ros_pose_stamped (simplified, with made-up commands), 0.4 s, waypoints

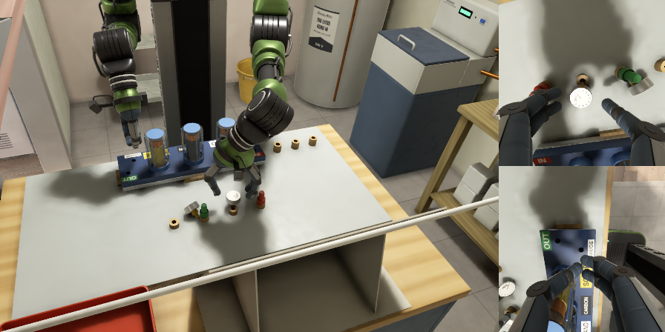R 417 -222 106, 0 0 -100, -99 -16 0, 0, tips 0 -7 146, 12 7 147, -12 6 147. L 602 -7 65, 0 0 -100, -20 -98 0, 58, tips 0 38 145, 12 -37 147, -12 -37 147. Base. Camera 1239 -172 722, -72 23 -66, 26 96 5
right_pose: {position: {x: 0.4172, y: -0.2221, z: 0.1056}, orientation: {x: 0.763, y: -0.647, z: 0.001, w: 0.001}}
right_gripper: {position: 0.0000}
right_thumb: {thumb_x: 0.0000, thumb_y: -0.0070, thumb_z: 0.1456}
right_index: {index_x: 0.0115, index_y: 0.0066, index_z: 0.1468}
right_middle: {middle_x: -0.0115, middle_y: 0.0064, middle_z: 0.1466}
left_pose: {position: {x: 0.6025, y: -0.0071, z: 0.0655}, orientation: {x: -0.995, y: 0.100, z: -0.001, w: 0.002}}
left_gripper: {position: 0.0578}
left_thumb: {thumb_x: 0.0000, thumb_y: 0.0379, thumb_z: 0.1451}
left_index: {index_x: 0.0115, index_y: -0.0371, index_z: 0.1466}
left_middle: {middle_x: -0.0115, middle_y: -0.0368, middle_z: 0.1466}
base: {forward: 0.0000, left: 0.0000, turn_left: 0.000}

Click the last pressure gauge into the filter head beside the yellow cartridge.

right_pose: {position: {x: 0.4290, y: -0.2158, z: 0.1713}, orientation: {x: 0.801, y: -0.598, z: 0.016, w: 0.011}}
right_gripper: {position: 0.0536}
right_thumb: {thumb_x: 0.0000, thumb_y: -0.0358, thumb_z: 0.1454}
right_index: {index_x: 0.0115, index_y: 0.0354, index_z: 0.1463}
right_middle: {middle_x: -0.0115, middle_y: 0.0351, middle_z: 0.1464}
left_pose: {position: {x: 0.6026, y: -0.0072, z: 0.0501}, orientation: {x: -0.995, y: 0.100, z: -0.001, w: 0.002}}
left_gripper: {position: 0.0438}
left_thumb: {thumb_x: 0.0000, thumb_y: 0.0305, thumb_z: 0.1451}
left_index: {index_x: 0.0115, index_y: -0.0298, index_z: 0.1466}
left_middle: {middle_x: -0.0115, middle_y: -0.0295, middle_z: 0.1466}
